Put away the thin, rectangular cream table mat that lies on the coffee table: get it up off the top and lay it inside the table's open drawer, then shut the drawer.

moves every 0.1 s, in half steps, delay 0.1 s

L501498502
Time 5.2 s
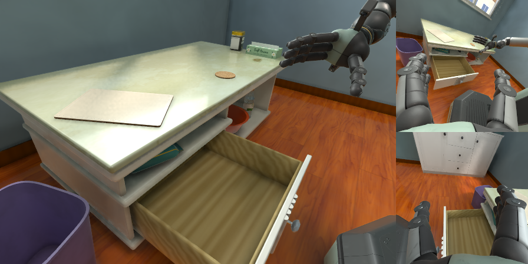C533 R564529359428529437431476568126t500425645i523574647m500574647r477574647e670467373 L572510238466519592586467539126t500576645i523426647m500426647r477426647e666464170

R494500505502502499500t500503500i500496500m500496500r500496500
R482502513503506497500t500507500i500493500m500493500r500493500
R461504525508512494500t500510500i500490500m500490500r500490500 L502500499
R436508539512520490500t500511500i500490500m500490500r500490500
R421510549515526487500t500509499i500489499m500489499r500489499
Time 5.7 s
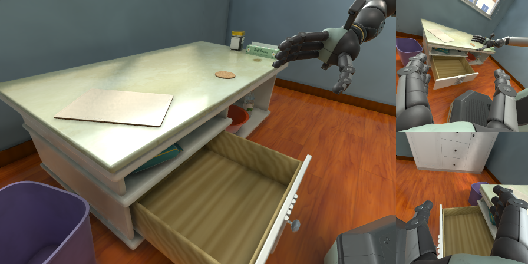C533 R557531363425534443434475571115t500432646i523565647m500565647r477565647e668469373 L572510237466519592586467539126t500576645i523426647m500426647r477426647e666464170

R413510552517528486500t500507500i500490500m500490500r500490500
R410510555518528484500t500506500i500496500m500496500r500496500
R412512554518528484500t500506500i500496500m500496500r500496500
R412512554518528484500t500499500
R410512555518528484500t500511501i500490500m500490500r500490500
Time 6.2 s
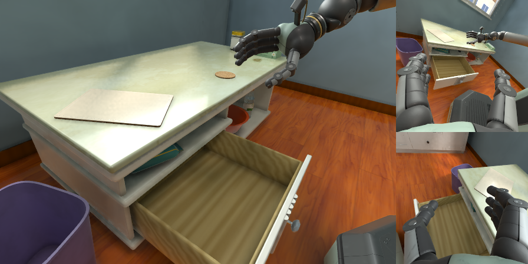C533 R533535378420552470450471582094t500442646i523555647m500555647r477555647e657476370 L572510237466519592586467539126t500576645i523426647m500426647r477426647e666464169

R412510554517528486500t500499499i500499500m500499500r500499500
R413512552517528486500t500503499
R412512554518528484500
R411512552518528484500
R409510553518528484500
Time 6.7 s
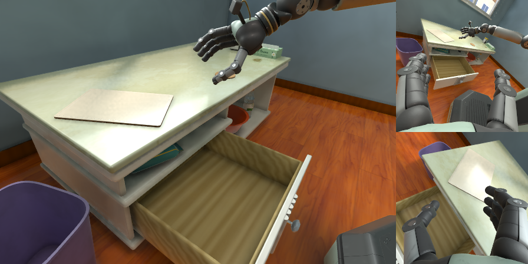C533 R508539394424566500468463587090t500445645i523552647m500552647r477552647e637482370 L572510237466519592586467539126t500576645i523426647m500426647r477426647e666464169

R411512552518528484500
R412512551518528484500
R415512548518526487500
R431508540515522490500
R455504527511514491500
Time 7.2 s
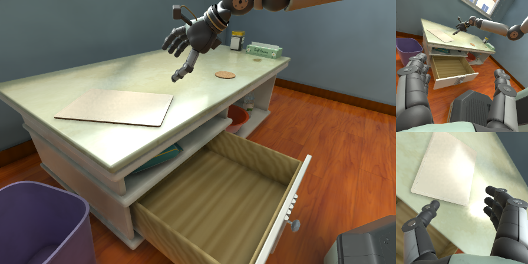C533 R486542407436572526483453587090t500445645i523552647m500552647r477553647e608481370 L572510237466519592586467539126t500576645i523426647m500426647r477426647e666464169

R478500514506508495500
R494500505
hold
hold
hold
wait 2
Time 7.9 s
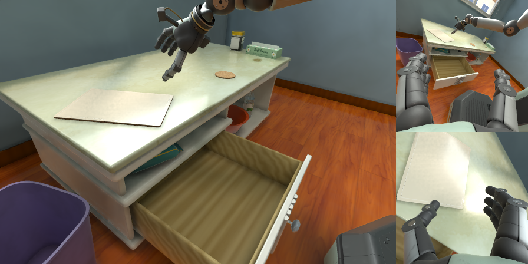C533 R480543411441573534487450585090t500445645i523553647m500553647r477553647e599479370 L572510237466519592586467539126t500576645i523426647m500426647r477426647e667464169

R502496499
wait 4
R503496500 L501500502
L501504502
Re502508506 L502508499e497510500
L502510499e499514498
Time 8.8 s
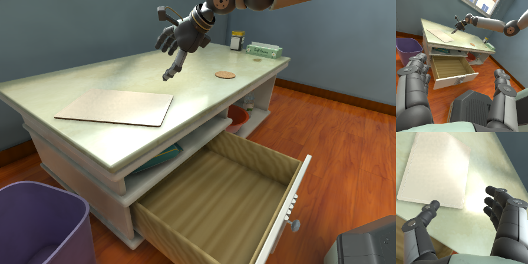C533 R480543411441573534487449585090t500445645i523553647m500553647r477553647e599479370 L572511238466519592586467539126t500576645i523426647m500426647r477426647e666464170

Re503516503 L503510500e500516500
Re501516502 L503512500e500516500
Re503518500 L503516500e497518500
Re504522502 L500520500e497520500
Re504524502 L500522500e497524500
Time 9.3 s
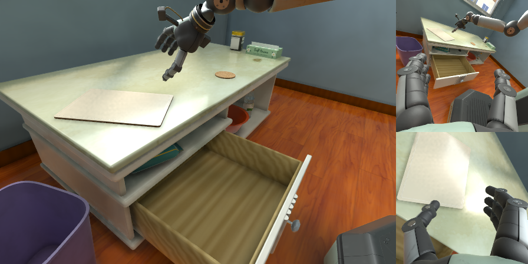C533 R480543411441573534487449585090t500445645i523553647m500553647r477553647e600483371 L572514238466519592586467539126t500576645i523426647m500426647r477426647e667469169

Re503526503 L502524499e498526501
Re503526503 L503526500e498528501
Re503528503 L503528500e498530501
Re503532503 L503530500e500532500
Re503534503 L500532500e499534498
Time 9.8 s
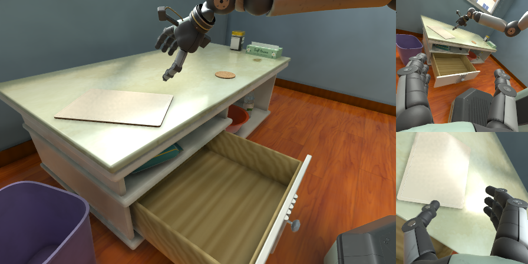C533 R480543411441573534487449585090t500445645i523553647m500553647r477553647e601490371 L572522238466519592586467539126t500576645i523426647m500426647r477426647e666476170

Re501536502 L500532500e497536500
Re501536502 L502534499e498538501
Re500538503 L503536500e500538500
R501496502e498540501 L503540500e499540498
Re497540500 L500540500e497542500
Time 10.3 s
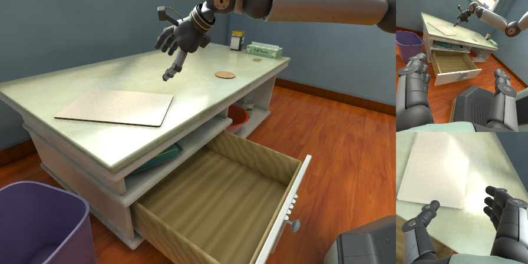C533 R480543411441573534487449585090t500445645i523553647m500553647r477553647e602500372 L572532238466519592586467539126t500576645i523426647m500426647r477426647e667486169

Re497540500 L500540500e498542501
Re496540501 L502542499e498542501
Re494540500 L503544500e498542501
Re493540498 L501544502e497542503
R503498500e493540498 L500544500e496542501
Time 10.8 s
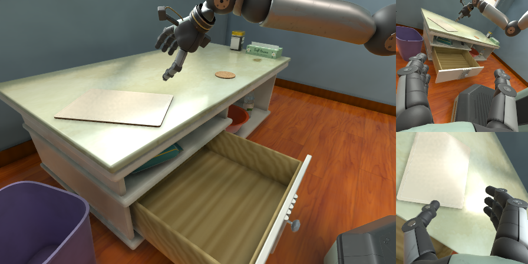C533 R479543411441573534487449585090t500445645i523553647m500553647r477553647e601512372 L572544238466519592586467539126t500576645i523426647m500426647r477426647e666497170

Re493538498 L502544499e496542501
Re490538498 L503542500e498542501
Re489538496 L501540502e498542501
Re486538496 L500540500e497542500
Re486538496 L500540500e497542500
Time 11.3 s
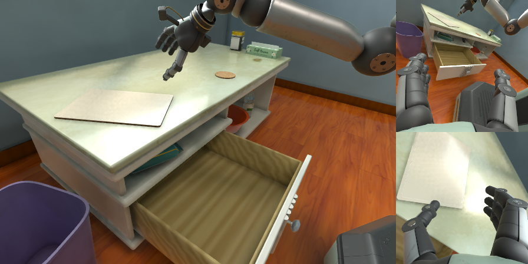C533 R480543411441573534487449585090t500445645i523553647m500553647r477553647e599522371 L572556238466519592586467539126t500576645i523426647m500426647r477426647e666509170

Re486538496 L502538499e500540500
Re485538494 L503540500e500540500
Re483536496 L503540500e498540501
Re483534496 L500540500e498540501
Re483534496 L500536500e498540501
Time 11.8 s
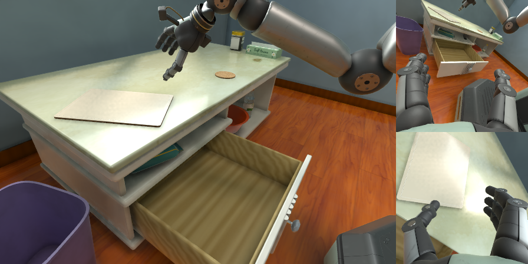C533 R480543411441573534487450585090t500445645i523553647m500553647r477553647e594533370 L572568238466519592586467539126t500576645i523426647m500426647r477426647e666520170

Re483534496 L500536500e498540501
Re482534497 L503538500e500538500
Re481534496 L503538500e499540498
Re478532495 L500538500e499540498
R503498500e479532497 L500538500e500540500
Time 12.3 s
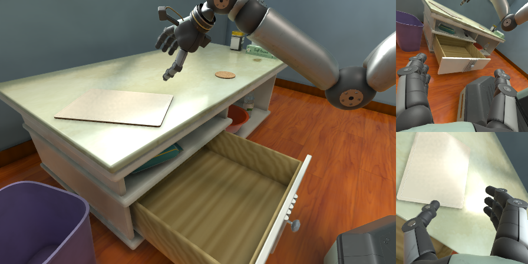C533 R479543411441573534487449585090t500445645i523553647m500553647r477553647e589542368 L572577238466519592586467539126t500576645i523426647m500426647r477426647e666531170

Re480532498 L502536499e498540501
Re479530497 L502534499e500540500
Re479530497 L501532502e502538499
Re479528500 L501532502e502540499
Re480524501 L500530500e502536499
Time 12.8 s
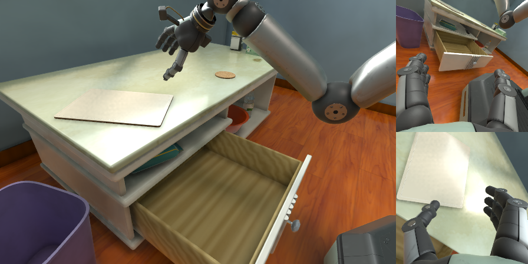C533 R480543411441573534487450585090t500445645i523553647m500553647r477553647e583551366 L572589238466519592586467539126t500576645i523426647m500426647r477426647e666542170

R501498502e483520501 L502528499e499530498
Re484516500 L502526499e499526498
Re487514500 L500522500e498524501
Re489514499 L500520500e498522501
Re490512501 L503520500e498520501
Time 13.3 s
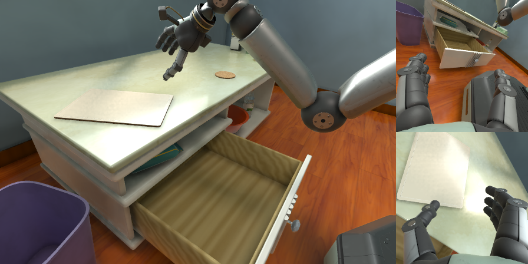C533 R480543411441573534487450585090t500445645i523553647m500553647r477553647e578556366 L572596238466519592586467539126t500576645i523426647m500426647r477426647e666550169

Re490510501 L502516499e500518500
R503500500 L500514500e498514501
Re494508500 L500512500e497512500
L500508500e498510501
L502506499e500508500
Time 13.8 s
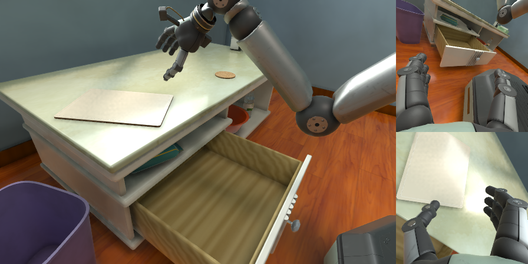C533 R480543411441573534487450585090t500445645i523553647m500553647r477553647e576559366 L572601238466519592586467539126t500576645i523426647m500426647r477426647e666555170

hold
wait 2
L501500502
hold
hold
R492502509501500502500
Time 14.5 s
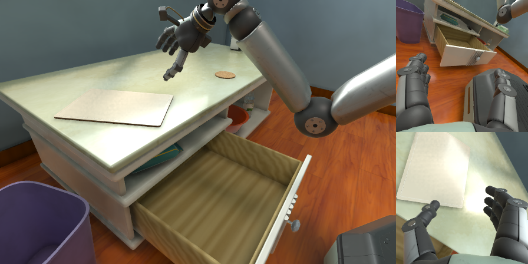C533 R480543411441573534487450585090t500445645i523553647m500553647r477553647e575559366 L572601238466519592586467539126t500576645i523426647m500426647r477426647e667556169

R480506520
R464514538501500502500
R449520554504500502500
R439524564
R436524567503502503500
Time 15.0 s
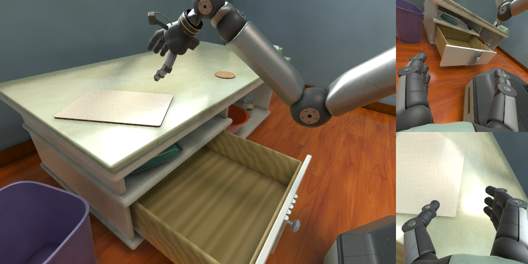C533 R470547421441572536487448584090t500445645i523553647m500553647r477553647e574556371 L572601238466519592586467539126t500576645i523426647m500426647r477426647e667556170

R433524567504502505500
R433524567505500503500
R433526567
R436528564503502503500
R444532558504502505500
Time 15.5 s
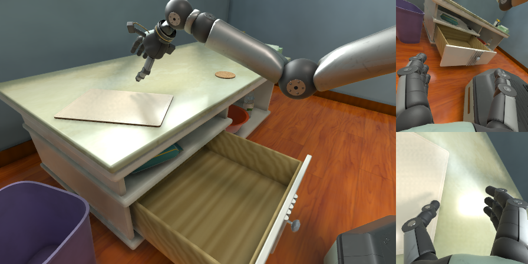C533 R451555439440571538489446583090t500445645i523553647m500553647r477553647e566542382 L572601238466519592586467539126t500576645i523426647m500426647r477426647e667556170

R453538550
R466538537504500502500
R477532525
R489518512
hold
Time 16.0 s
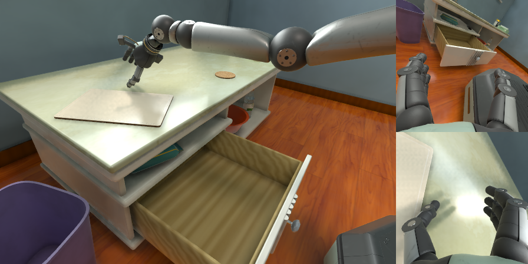C533 R442565449440569540490444582090t500445645i523553647m500553647r477553647e557525385 L572602238466519592586467539126t500576645i523426647m500426647r477426647e667556170

hold
hold
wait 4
R502494496
hold
R502496499
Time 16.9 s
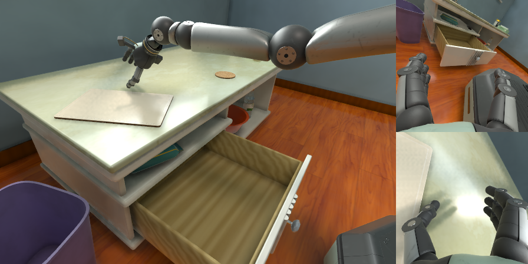C533 R441565450440569541490443582090t500445645i523553647m500553647r477553647e556524385 L572602238466519592586467539126t500576645i523426647m500426647r477426647e667556170

hold
R503498500
R503504500
R502508499
R502508499
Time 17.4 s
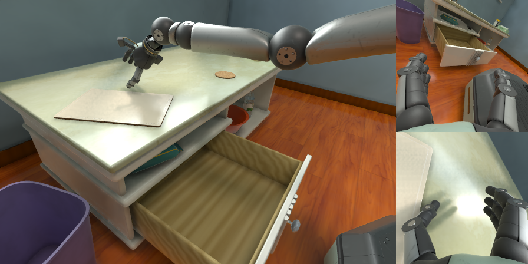C533 R441566450440569541490443582090t500445645i523553647m500553647r477553647e556524385 L572602238466519592586467539126t500576645i523426647m500426647r477426647e667556170

R502508499
R502496499
hold
hold
hold
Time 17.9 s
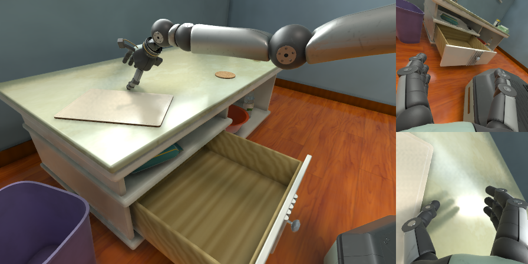C533 R441567450440569540490443582089t500446645i523553647m500553647r477553647e556524384 L572602238466519592586467539126t500576645i523426647m500426647r477426647e667556170

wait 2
R505500493
R506502485
R507502471
R508502457500498500500
R512502443t500498500
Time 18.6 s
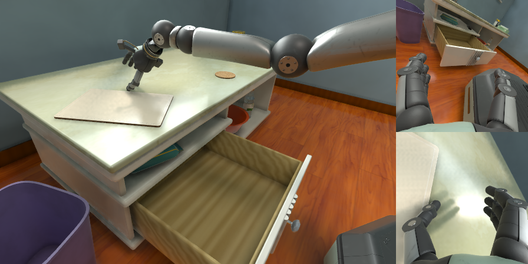C533 R442567445439569540490443582088t500447645i523553647m500553647r477553647e558528384 L572602238466519592586467539126t500576645i523426647m500426647r477426647e667556170

R514500433500496500500t500497500
R513502426500496500500t500496500
R514502423500496500500
R515502422t500495500
R514502423500498500500
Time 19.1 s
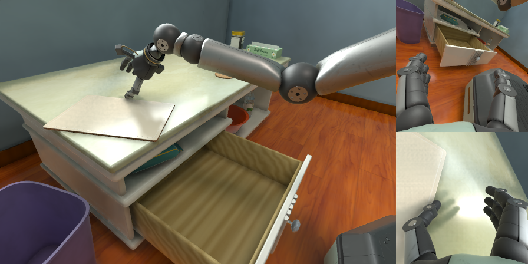C533 R445567427438568538488443581087t500448645i523553647m500553647r477553647e565543378 L572602238466519592586467539126t500576645i523426647m500426647r477426647e667556170

R514502423500496500500
R514502423t500494499
R513502426502496499500
R512502430t500494499
R509504448499498498500t500494499
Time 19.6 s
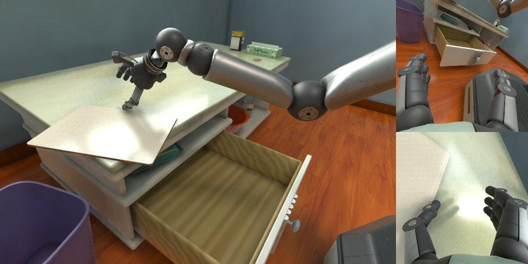C533 R449567407437568537486443581088t500446645i523553647m500553647r477553647e571552373 L572602238466519592586467539126t500576645i523426647m500426647r477426647e667556170

R506504466t500494499
R504504483
hold
R500502497t500493499
hold
R502500499503498500500t500498500i500499500m500499500r500499500
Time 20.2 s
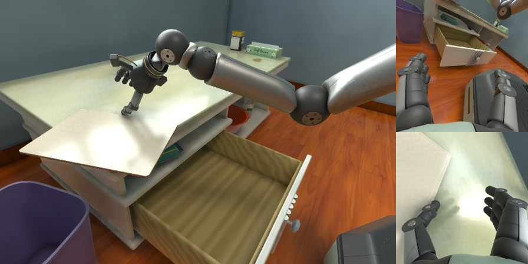C533 R450567401437568536485444581089t500446645i523553647m500553647r477553647e572554371 L572602238466519592586467539126t500576645i523426647m500426647r477426647e667556170

R504482502508492501500t500504500i500495500m500495500r500495500e509498516
R511462504515486503500t500509500i500492500m500492500r500492500
R530458493521482506500t500512500i500489500m500489500r500489500
R553474473525478508500t500510500i500488500m500488500r500488500
R570488459525476508500t500507500i500488500m500488500r500488500
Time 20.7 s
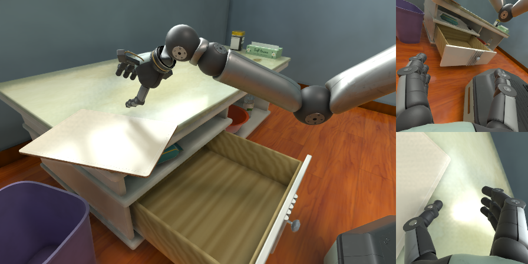C533 R454561400431562537478433571073t500453645i523544647m500544647r477544647e576556375 L572602238466519592586467539126t500576645i523426647m500426647r477426647e667556170

R576496451525476508500t500505500i500488500m500488500r500488500
R578500447526476506500t500506500i500488500m500488500r500488500
R580500448526476506500t500508500i500488500m500488500r500488500
R580500448526478509500t500510500i500495500m500495500r500495500
R580502448525478508500t500511500i500495500m500495500r500495500e582454585
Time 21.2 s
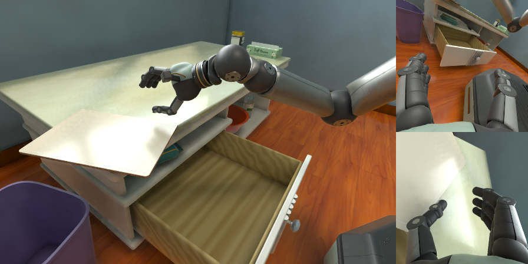C533 R475560386419548533470417546048t500462645i523527647m500527647r477527647e602562387 L572602238466519592586467539126t500576645i523426647m500426647r477426647e667556170

R574506448524476506500t500512500i500497500m500497500r500497500e563442580
R566508444524478506500t500503499i500496499m500496499r500496499e540440569
R552518440524480506500t500512497i500491498m500491498r500491498
R536530438521482506500t500502500i500499500m500499500r500499500
R517542436517486504500t500501500
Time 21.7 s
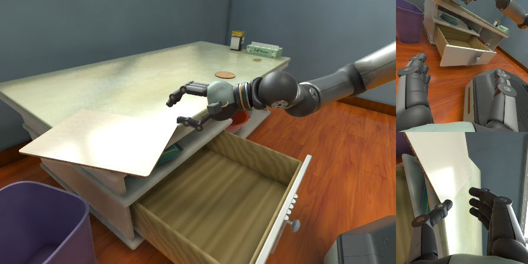C533 R492563370410536524468407520029t500474644i523520646m500520646r477520646e616549406 L572602238466519592586467539126t500576645i523426647m500426647r477426647e666556170

R498548433512490505500t500509498i500497499m500497499r500497499
R485552436511492504500t500501501i500502501m500502501r500502501
R478548443508492504500i500502500m500502500r500502500
R469534458504494502500
R467520476503496500500i500502500m500502500r500502500
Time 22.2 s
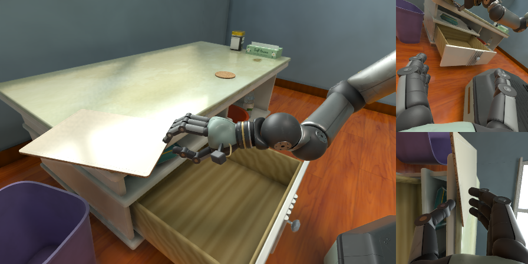C533 R490576354407530519471405507027t500477644i523522646m500522646r477522646e611558396 L572602238466519592586467539126t500576645i523426647m500426647r477426647e666556170

R465508490
R469502500
R476498502
R486498502
hold
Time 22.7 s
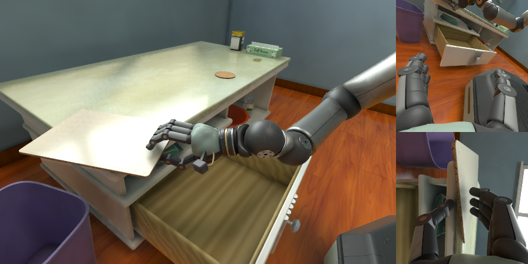C533 R481578352406530519470405506029t500476645i523523646m500523646r477523646e606560391 L572602238466519592586467539126t500576645i523426647m500426647r477426647e666556170

hold
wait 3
R501500502
R500500503
hold
hold
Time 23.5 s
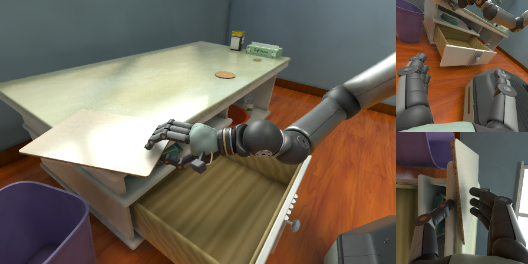C533 R481578352406530519470405506029t500476645i523523646m500523646r477523646e605560391 L572602238466519592586467539126t500576645i523426647m500426647r477426647e666556170

hold
Rt500504500i500497500m500497500r500497500
Rt500505500i500496500m500496500r500496500
Rt500505500i500496500m500496500r500496500
Rt500505500i500496500m500496500r500496500
Rt500505500i500496500m500496500r500496500
Rt500505500i500496500m500496500r500496500
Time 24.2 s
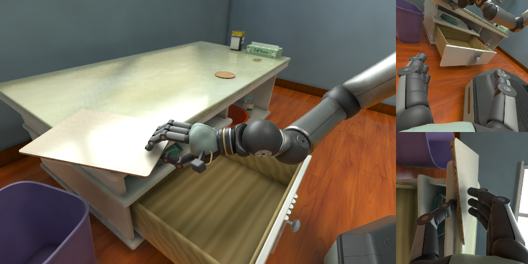C533 R481578352406530519470405506021t500481645i523519646m500519646r477519646e605560391 L572602238466519592586467539126t500576645i523426647m500426647r477426647e666556170

Rt500505500i500496500m500496500r500496500
Rt500505500i500496500m500496500r500496500
Rt500505500i500496500m500496500r500496500
Rt500505500i500496500m500496500r500496500
Rt500505500i500495500m500495500r500495500
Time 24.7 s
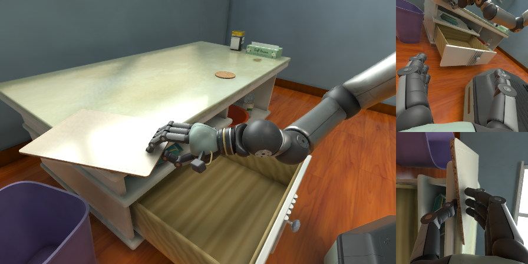C533 R481578352406530519470405506009t500487645i523514646m500514646r477514646e605560391 L572602238466519592586467539126t500576645i523426647m500426647r477426647e666556170

Rt500505500i500501500m500501500r500501500
Rt500505498i500497499m500497499r500497499
Rt500516491i500491496m500491496r500491496
Rt500525484i500484493m500484493r500484493
Rt500528481i500482492m500482492r500482492
R500492500
